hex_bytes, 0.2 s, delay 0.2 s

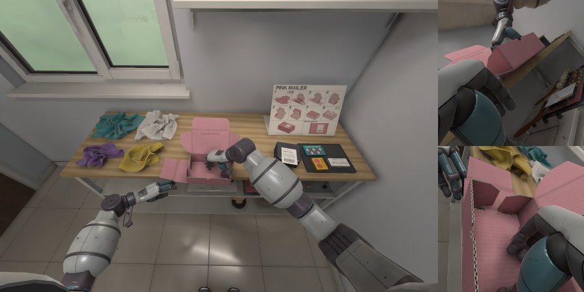R -14 731 452, 0 100 -1, -83 1 56, 56, tips 21 20 153, 30 97 155, 6 96 155. L -266 819 379, 52 73 44, -67 67 -32, 53, tips 22 -19 154, 30 -93 155, 6 -93 154. Base. Head 1 50. Camera 1515, 0 76 64, 100 0 0

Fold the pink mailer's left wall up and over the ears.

8008008008008008007E880080080080080080080080080079167B7248268F48BBB0880081F80080082180080A8177FF800800800800800
